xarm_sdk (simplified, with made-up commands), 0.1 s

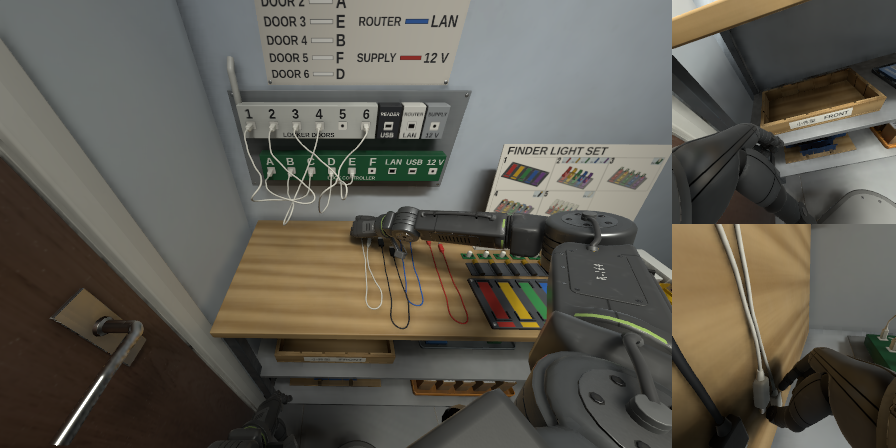R 592 -330 832, 64 -29 -71, 41 91 0, 12, tips 13 22 105, 13 57 105, 5 36 62, -8 33 56, -18 33 50. L 265 16 661, -23 -32 -92, -97 13 20, 81, tips 13 10 103, 18 -89 104, 3 -90 105, -11 -90 102, -24 -88 86. Base. Head -24 40. Camera 129 -36 1326, 70 -31 -64, -41 -91 0
right.set_servo_cartesian([592.0, -330.1, 832.4, 179.9, 44.9, 155.5])
right.set_gripper_position(130)
right.move_thumb(12.8, 21.6, 104.6)
right.move_index(12.8, 56.8, 105.3)
right.move_middle(5.4, 36.2, 62.5)
right.move_ring(-8.5, 33.4, 55.6)
right.move_little(-17.6, 33.0, 49.7)
left.set_servo_cartesian([264.7, 16.4, 661.2, 167.6, -19.8, -93.4])
left.set_gripper_position(850)
left.move_thumb(12.7, 10.3, 103.3)
left.move_index(17.7, -89.0, 104.3)
left.move_middle(3.3, -89.5, 105.3)
left.move_ring(-10.5, -90.1, 102.1)
left.move_little(-23.7, -87.9, 85.7)
base.move(0.0, 0.0, 0.0)
head.move(-24.1, 40.0)

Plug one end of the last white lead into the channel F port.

right.set_servo_cartesian([591.9, -330.1, 831.9, 179.9, 44.9, 155.5])
right.set_gripper_position(115)
right.move_thumb(12.8, 24.7, 104.6)
right.move_index(12.7, 54.2, 105.3)
right.move_middle(5.4, 36.5, 62.3)
right.move_ring(-8.6, 33.3, 55.5)
right.move_little(-17.3, 33.0, 49.9)
left.set_servo_cartesian([264.8, 16.6, 661.1, 167.5, -19.9, -93.4])
base.move(0.2, -0.1, 0.0)
head.move(-24.0, 40.0)
